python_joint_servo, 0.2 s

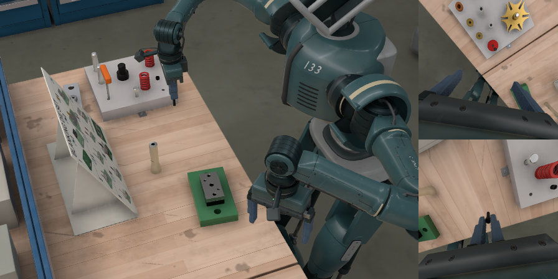R joints 91 74 -93 123 -91 88 -123, 364 -305 123, 0 0 -100, -12 -99 0, 12. L joints 101 82 -80 121 -77 107 -98, 338 360 244, -1 -2 -100, 66 -75 1, 110. Torso joints 429. Base. Camera 769 1204 1343, -24 -70 -67, -94 34 -3
right.servo_j([1.580, 1.287, -1.629, 2.154, -1.593, 1.531, -2.151])
right.gripper.move(0.012)
left.servo_j([1.764, 1.438, -1.396, 2.108, -1.338, 1.864, -1.714])
left.gripper.move(0.110)
torso.move(0.429)
base.move(0.000, 0.000, 0.000)

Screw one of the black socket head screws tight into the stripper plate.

right.servo_j([1.584, 1.156, -1.630, 2.182, -1.589, 1.523, -2.158])
right.gripper.move(0.008)
left.servo_j([1.764, 1.438, -1.396, 2.107, -1.338, 1.863, -1.715])
